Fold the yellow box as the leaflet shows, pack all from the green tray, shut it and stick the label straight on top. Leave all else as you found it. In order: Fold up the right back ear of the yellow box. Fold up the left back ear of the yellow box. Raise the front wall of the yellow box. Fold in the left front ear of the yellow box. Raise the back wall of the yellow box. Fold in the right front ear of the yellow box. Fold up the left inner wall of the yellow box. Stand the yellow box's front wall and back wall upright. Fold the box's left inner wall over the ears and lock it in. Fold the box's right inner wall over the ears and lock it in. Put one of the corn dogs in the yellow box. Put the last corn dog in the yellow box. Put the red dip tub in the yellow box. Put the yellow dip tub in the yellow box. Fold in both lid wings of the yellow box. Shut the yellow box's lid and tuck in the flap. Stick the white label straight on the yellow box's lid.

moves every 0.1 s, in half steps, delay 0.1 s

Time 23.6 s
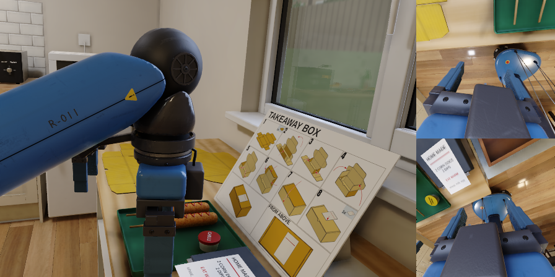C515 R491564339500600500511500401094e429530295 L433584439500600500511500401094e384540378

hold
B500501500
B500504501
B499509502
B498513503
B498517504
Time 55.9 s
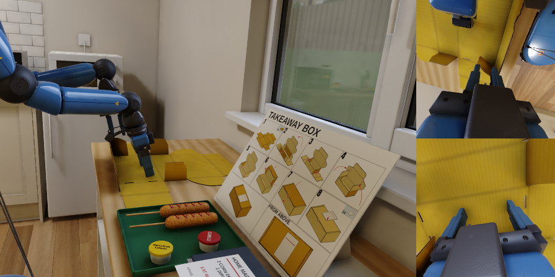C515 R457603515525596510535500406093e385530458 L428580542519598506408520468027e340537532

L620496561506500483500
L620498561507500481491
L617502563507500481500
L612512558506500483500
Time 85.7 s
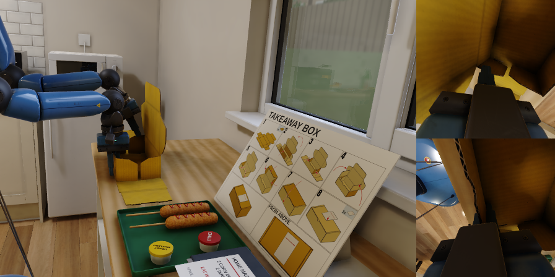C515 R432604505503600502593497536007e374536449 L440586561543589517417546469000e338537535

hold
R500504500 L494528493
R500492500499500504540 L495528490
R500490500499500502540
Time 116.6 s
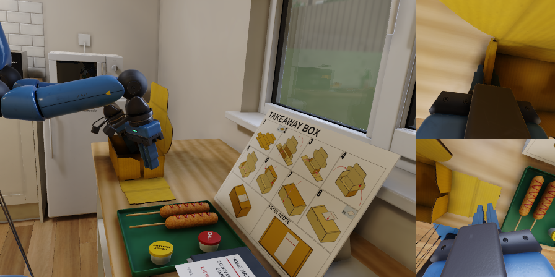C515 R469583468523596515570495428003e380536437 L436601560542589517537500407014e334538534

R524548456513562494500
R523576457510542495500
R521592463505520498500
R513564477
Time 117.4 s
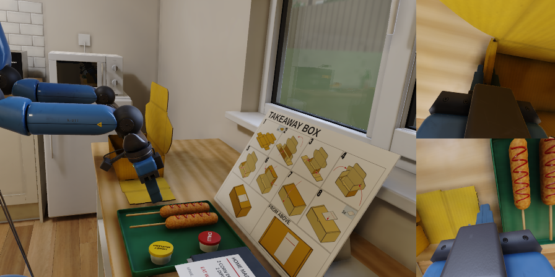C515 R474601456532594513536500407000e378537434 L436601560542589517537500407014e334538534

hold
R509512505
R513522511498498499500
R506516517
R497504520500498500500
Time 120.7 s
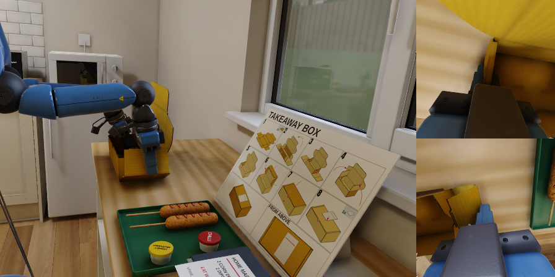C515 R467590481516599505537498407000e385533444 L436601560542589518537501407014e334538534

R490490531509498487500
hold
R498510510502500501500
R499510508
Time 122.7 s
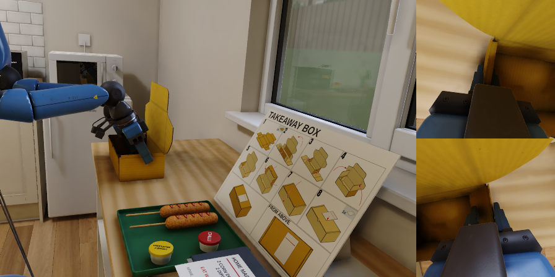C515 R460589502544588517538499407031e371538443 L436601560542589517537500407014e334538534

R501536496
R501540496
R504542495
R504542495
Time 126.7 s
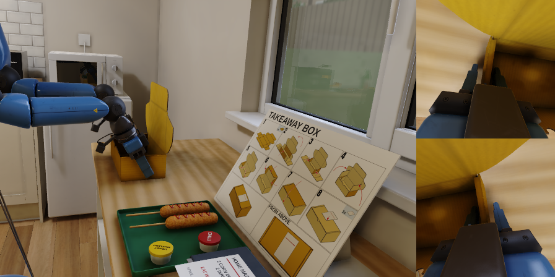C515 R461599500543588518538500407036e372538443 L436599560543589517536500407036e333538534

R500442500 L499442502500502500500
R497414492 L491408507501512498500
R496400481499500502508 L480390514499524497503
R504430450495500507500 L475408527496548494500
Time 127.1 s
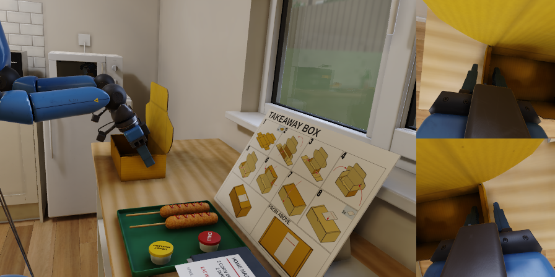C515 R461588500543588518538500407036e371538442 L436587561544588515533500406036e332539534

R515470418493502512511 L476438540495572492500
R527496401494502517500 L480456546494584489500
R543508401494502515500 L484460547492590488500
R557514402495502513500 L488462547494594489500
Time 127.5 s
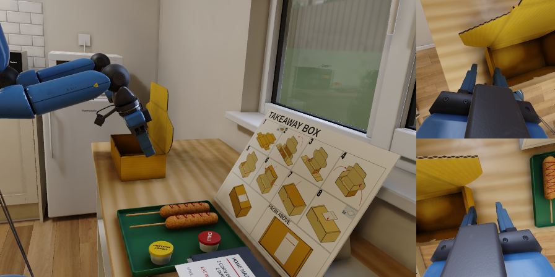C515 R464578484536592515537500407047e373538439 L431571568551585488485496401039e332538539

R567516404494500510500 L499460547494598487500
R567516415495500507500 L519464540494590487500
R558514428498502506500 L546470526495570490500
R552512438499502504500 L562474517496556494500
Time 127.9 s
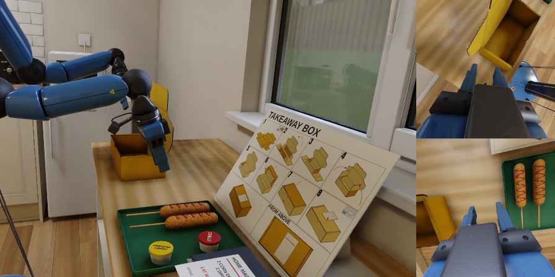C515 R478581463529595511537500407047e384535437 L431562578537579451424496435039e348530557

R555512435497500503500 L554478510498542495500
R564516422496500505500 L526490504499522497500
R555514429498502506500 L504500500
R527504463
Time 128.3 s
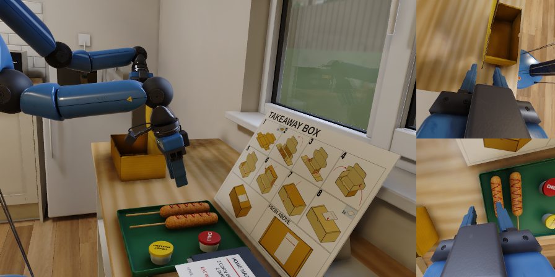C515 R491584448525596510537500407047e396530434 L441558581523576440407498462039e364516568

R505498491
hold
hold
hold
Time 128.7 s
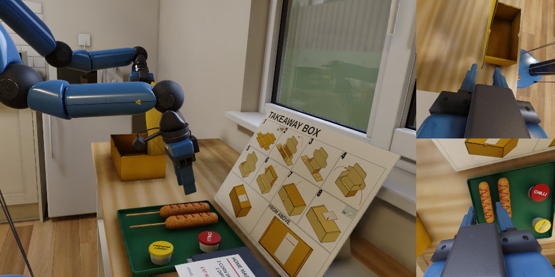C515 R494585443524597509536500407047e401527433 L441558581523577440407498462039e364516568

hold
R498500499 L499498497
L497498497
hold
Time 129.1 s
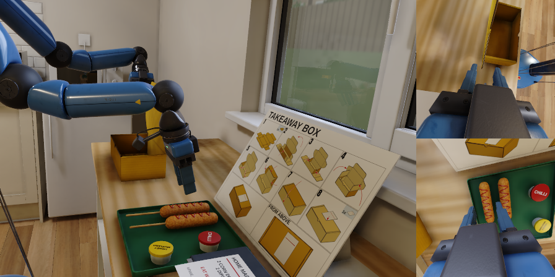C515 R494585443524597509536500407047e400528433 L441558581523577440408498462039e364516568

R498500499 L498498499
hold
hold
R499520497
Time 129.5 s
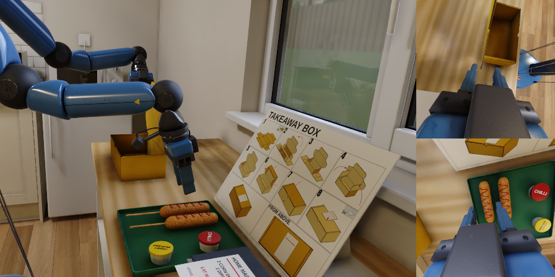C515 R494585443524597509536500407047e400528433 L441558581523577440408498462039e364516567

R495546496500502500500
R495560496
R497562497
R498548499
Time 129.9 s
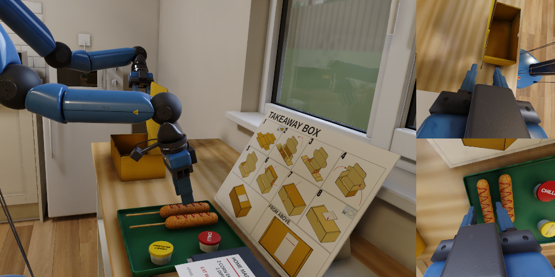C515 R493594443524597509535500406047e400528432 L441558581523577440408498462039e364516567

R500530500
R500514500
hold
hold
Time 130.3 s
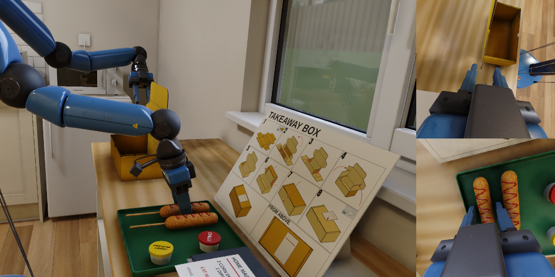C515 R493601443524597509535500406047e401527432 L441558581523577440408498462039e364516567

R500500500501500498496
R500500500
hold
hold
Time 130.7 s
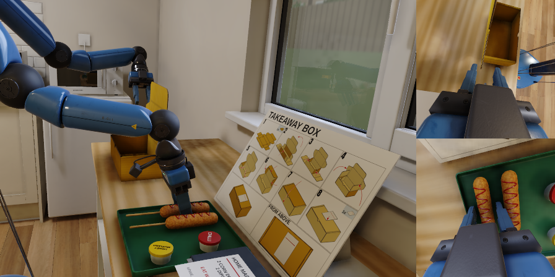C515 R493601443525596509535500406046e401527432 L441558581523577440408498462039e364516567

R498500499500500500496
hold
R500500500500500500496
hold
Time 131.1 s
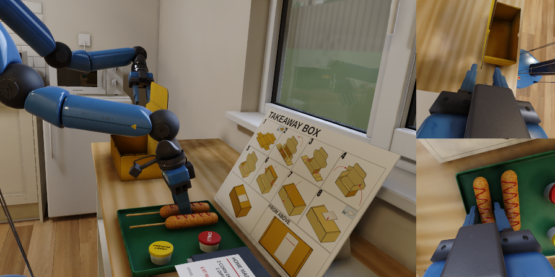C515 R493601443525596509535500406039e401527432 L441558581523577440408498462039e364516567

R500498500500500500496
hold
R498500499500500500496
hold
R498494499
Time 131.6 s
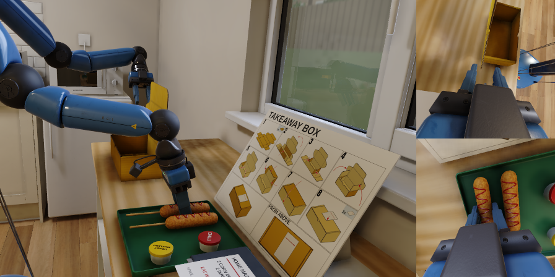C515 R493601443525596509535500406030e401527432 L441558581523577440408498462039e364516567

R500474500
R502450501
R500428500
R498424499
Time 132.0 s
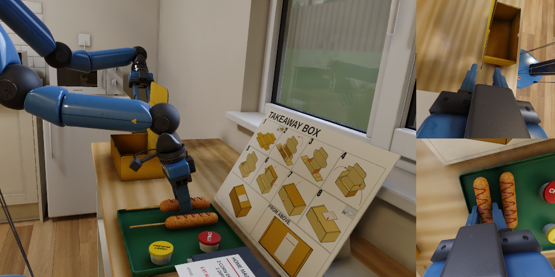C515 R493596443525596509535500406030e400528432 L441558581523577440408498462039e364516567

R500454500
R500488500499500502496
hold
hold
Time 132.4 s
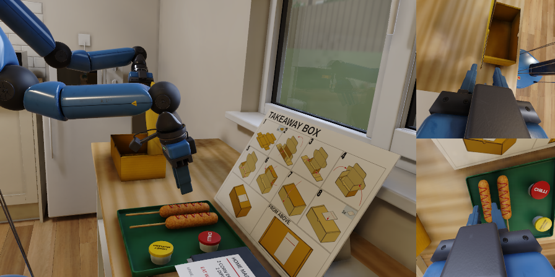C515 R493586443524597509535500406027e399528432 L441558581523577440408498462039e364516567

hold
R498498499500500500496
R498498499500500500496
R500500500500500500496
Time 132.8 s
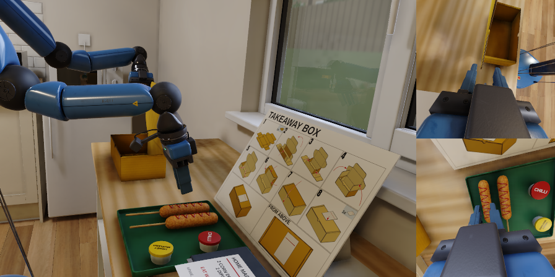C515 R493586443524597509535500406021e399528432 L441558581523577440408498462039e364516567

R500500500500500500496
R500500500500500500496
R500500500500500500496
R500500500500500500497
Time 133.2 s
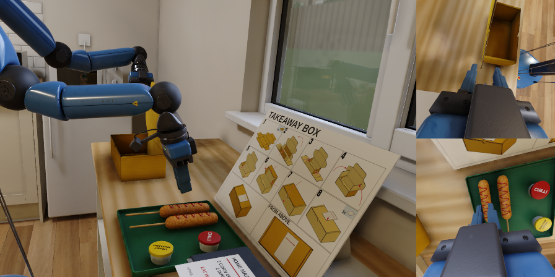C515 R493586443524597509535500406013e399528432 L441558581523577440408498462039e364516567

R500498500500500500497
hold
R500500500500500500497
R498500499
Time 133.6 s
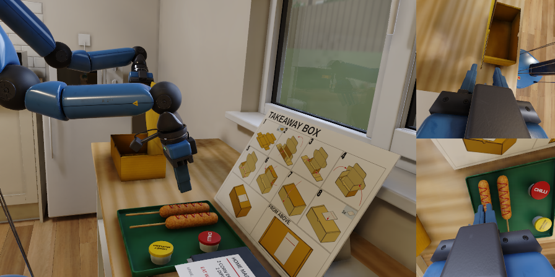C515 R493586443524597509535500406006e399528432 L441558581523577440408498462039e364516567

R498498499500500500540
R500500500500500500540
R500500500500500500540
R500498500500500500540
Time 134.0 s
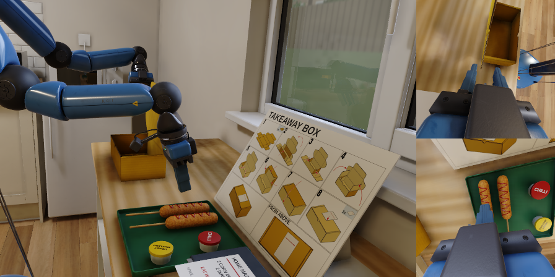C515 R493586443524597509535500406006e399528432 L441558581523577440408498462039e364516567

R500498500500500500534
hold
hold
hold
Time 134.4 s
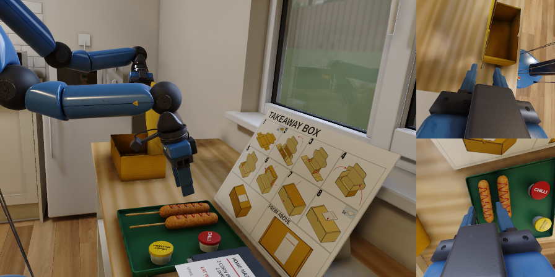C515 R493586443524597509535500406047e399528432 L441558581523577440408498462039e364516567

hold
hold
hold
R498500499
R498498499
R499498497
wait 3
R499524502
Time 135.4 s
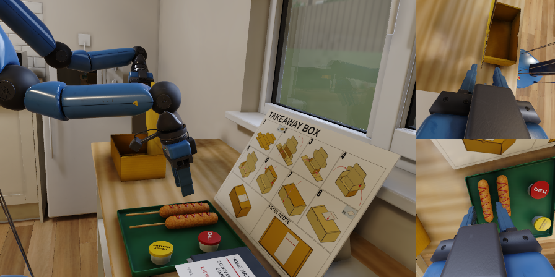C515 R493586442524597509535500406047e399528432 L441558581523577440408498462039e364516567

R499550502
R500562500501502498500
R503558499
R500542500
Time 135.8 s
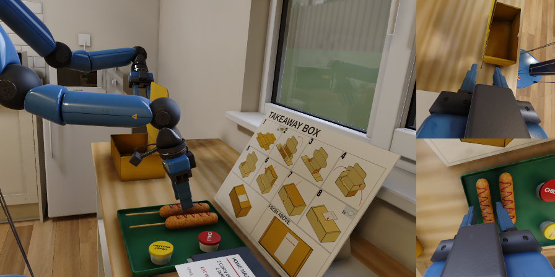C515 R493596442524597509534500406047e400528432 L441558581523577440408498462039e364516567

R498524499
R498510499
R500502500
hold
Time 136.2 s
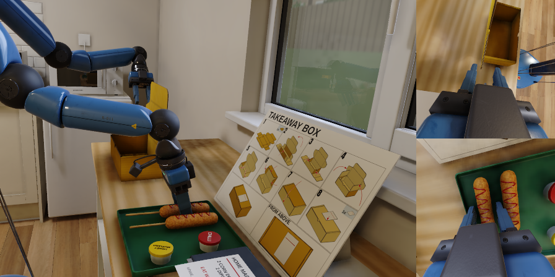C515 R493601442525596509534500406047e401527432 L441558581523577440408498462039e364516567

R498500499500500500496
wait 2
R500498500
R500498500500500500496
hold
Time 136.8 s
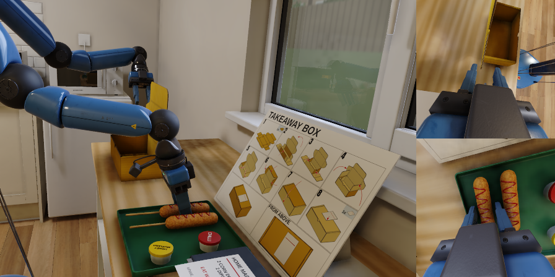C515 R493601442525596509534500406043e401527432 L441558581523577440408498462039e364516567

R500500500500500500496
hold
R500500500500500500496
hold
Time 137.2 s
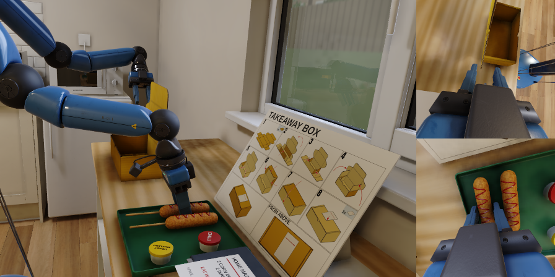C515 R493601442525596509534500406036e401527432 L441558581523577440408498462039e364516567

R498498499500500500496
hold
R500496500
R500478500
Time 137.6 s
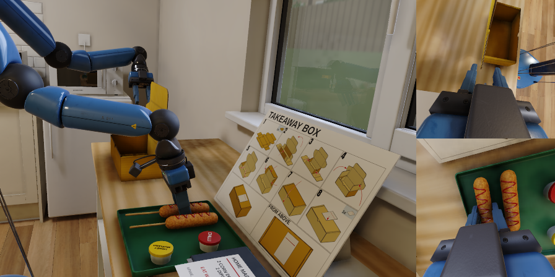C515 R493601442525597509534500406031e401527432 L441558581523577440408498462039e364516567

R500454500500500500496
R500432500
R500422500
R500448500
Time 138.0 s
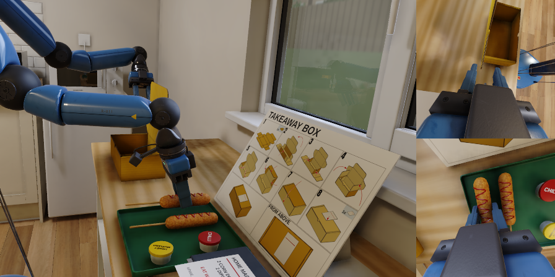C515 R493592442525597509534500406030e399528432 L441558581523577440408498462039e364516567

R500482500
hold
hold
hold
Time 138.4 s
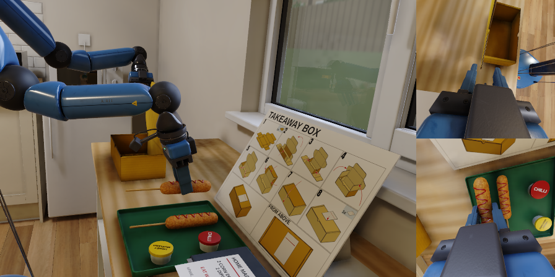C515 R493586442525597509534500406030e399528432 L441558581523577440408498462039e364516567

hold
R460486542500464500500
R418474584500428500500
R402472599500418500500
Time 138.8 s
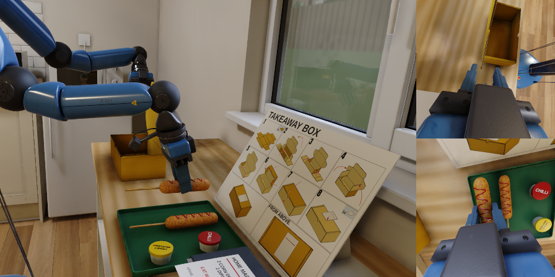C515 R490585446523597511544500410030e397530433 L441558580523577440408498462039e364516567

R403472600500418500500
R405474601500420500500
R410478605501424503500
R421484611501434503500
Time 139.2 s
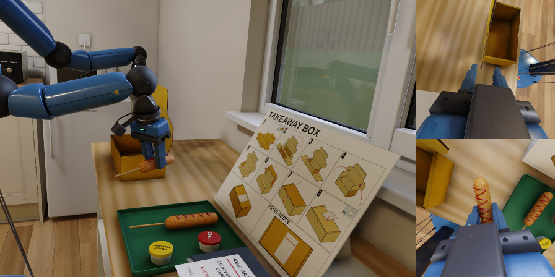C515 R469579468514597522588499452030e385535437 L441558581523577440408498462039e364516567

R427490616501444503500
R434494620502452501500
R442496623500458500500
R446498623500462500500
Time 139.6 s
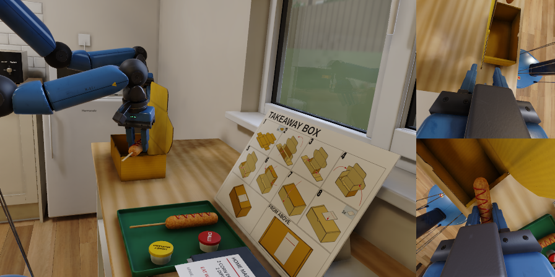C515 R453576493502597526600500494030e382535443 L441558581523577440408498462039e364516567

R445498625502464501500
R445498625502466501500
R448504619502466501500
R457526601500470500500
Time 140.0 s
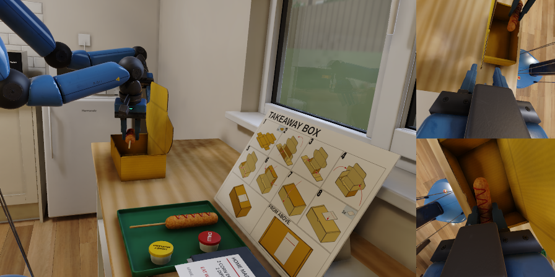C515 R441576520495597525598500522030e384532454 L441558581523577440408498462039e364516567

R468556578500478500500
R481592544502488501500
R493612512
R501586498
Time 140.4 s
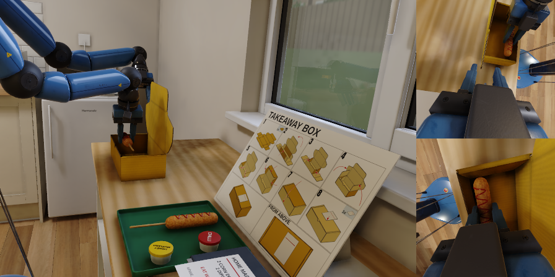C515 R434588537490597523592501538030e386527464 L441558581523577440408498462039e364516567

R503546497501502498510
R501518498
hold
hold
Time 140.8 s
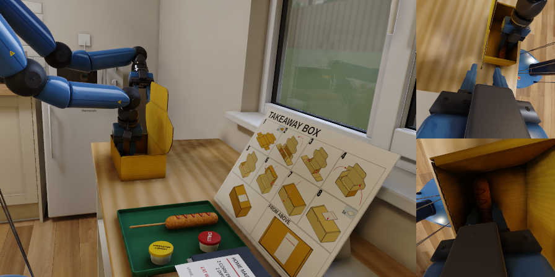C515 R434601537490597524592500538030e387526465 L441558580523577440408498462039e364516567

hold
hold
hold
hold
R501444498
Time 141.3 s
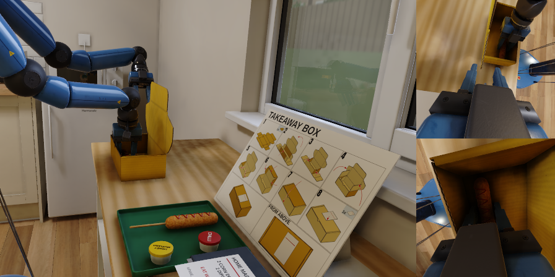C515 R434601537490597524593500538040e387526465 L441558581523577440408498462039e364516567

R502390494
R514386469500510500500
R524412438500522500503
R537450409500536500500
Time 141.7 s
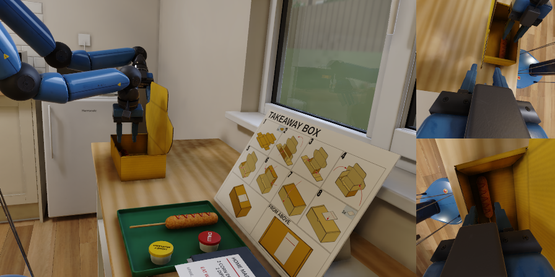C515 R436581532492597525594499533040e385529462 L441558581523577440408498462039e364516568

R547484385499548502500
R550498376499554502500
R550500376500556500503
R551500378500556500500
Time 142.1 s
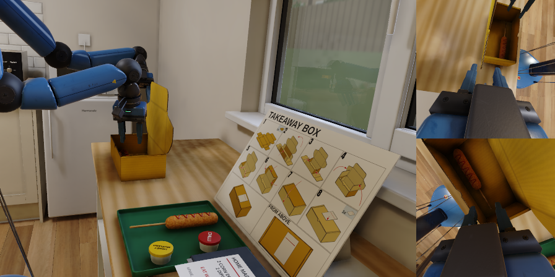C515 R446577508501596526600500497046e381534449 L441558580523577440408498462039e364516567

R551500378500554500500
R558502379498552499500
R565506382498550499500
R574510387498548499500
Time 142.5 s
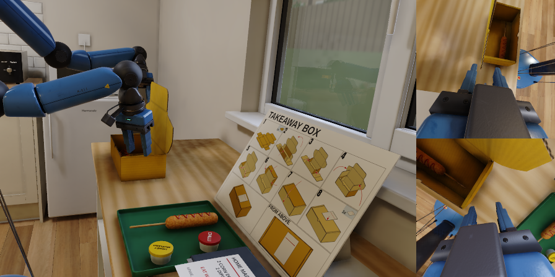C515 R458577481511596524591500458046e378536440 L441558581523577440408498462039e364516567

R580514394500546500500
R585514396500546500500
R585514396498544499500
R585514398498544499500
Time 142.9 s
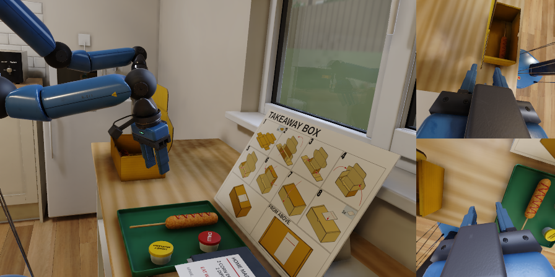C515 R476581458518596519571501429046e385535435 L441558581523577440408498462039e364516567

R585514398498544499500
R587514396498544499500
R580514404498540499500
R548508442500524500500
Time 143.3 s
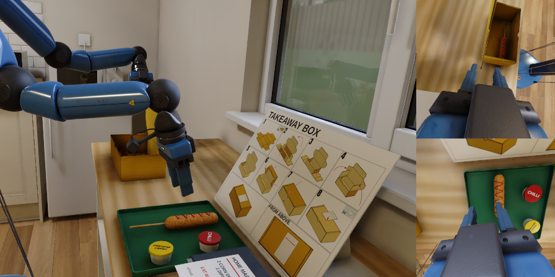C515 R494584435523597512544500410046e399528430 L441558581523577440408498462039e364516567

R518500481
hold
hold
R497500501498500499500
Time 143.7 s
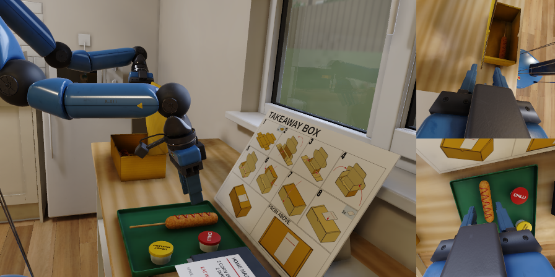C515 R499585430524597510538501407046e405525427 L441558581523577440408498462039e364516567

hold
R501516498500502500500
R503540499
R500558500498504499500
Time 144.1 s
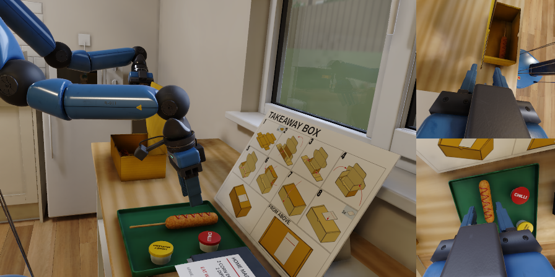C515 R498587430524597510537500407046e405525428 L441558581523577440408498462039e364516567

R500564500
R500554500
R500534500
R498516499
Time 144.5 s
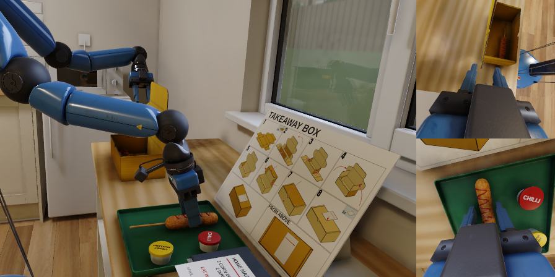C515 R499600430524597508535499406046e407523428 L441558581523577440408498462039e364516567

R498506499
hold
hold
R500498500500500500496
hold
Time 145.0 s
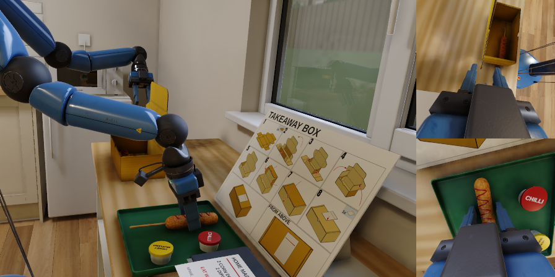C515 R499601430524597508535499406046e407523428 L441558581523577440408498462039e364516567

hold
hold
hold
R500500500500500500496
hold
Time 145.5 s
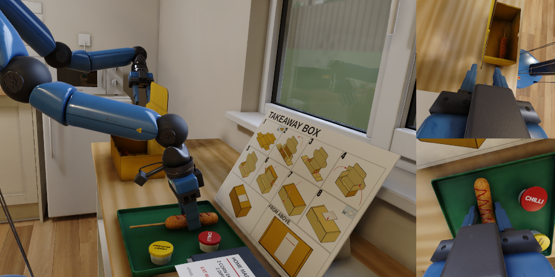C515 R499601430524597508535499406038e407523428 L441558581523577440408498462039e364516567

R500500500500500500496
hold
R498498499500500500496
hold
